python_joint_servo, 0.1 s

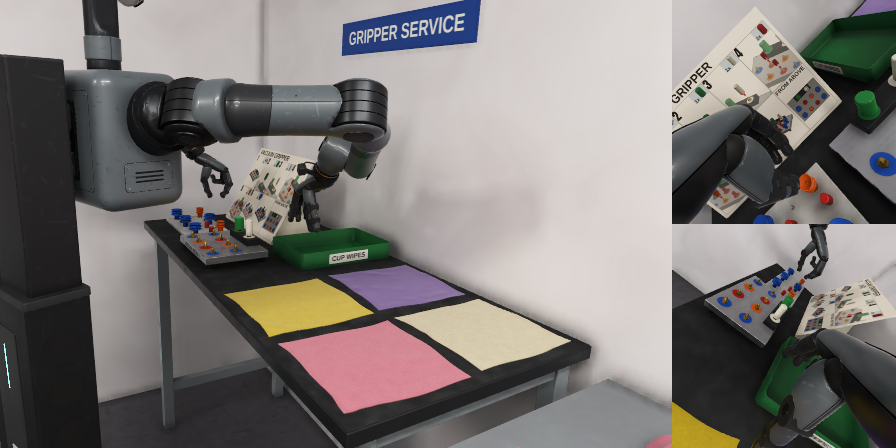R joints 66 80 -82 106 -61 39 132, 488 -136 147, -1 1 -100, 34 94 1, 96, tips 17 -13 122, 29 106 123, 6 107 125, -18 107 121. L joints 25 82 -33 110 82 -46 -1, 579 332 146, 1 0 -100, -85 53 -1, 24, tips 16 -26 123, 25 -67 125, 6 -67 124, -13 -41 67. Torso joints 719. Base. Camera -471 -973 452, 77 59 -24, 62 -79 4
right.servo_j([1.155, 1.402, -1.440, 1.856, -1.070, 0.676, 2.301])
right.gripper.move(0.096)
right.move_thumb(0.017, -0.013, 0.122)
right.move_index(0.029, 0.106, 0.123)
right.move_middle(0.006, 0.107, 0.125)
right.move_ring(-0.018, 0.107, 0.121)
left.servo_j([0.445, 1.430, -0.578, 1.913, 1.434, -0.804, -0.023])
left.gripper.move(0.024)
left.move_thumb(0.016, -0.026, 0.123)
left.move_index(0.025, -0.067, 0.125)
left.move_middle(0.006, -0.067, 0.124)
left.move_ring(-0.013, -0.041, 0.067)
torso.move(0.719)
base.move(0.000, 0.000, 0.000)

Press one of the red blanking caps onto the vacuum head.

right.servo_j([1.155, 1.402, -1.440, 1.855, -1.070, 0.677, 2.301])
left.servo_j([0.467, 1.394, -0.556, 1.764, 1.611, -0.859, -0.314])
left.move_thumb(0.017, -0.026, 0.123)
left.move_index(0.025, -0.066, 0.125)
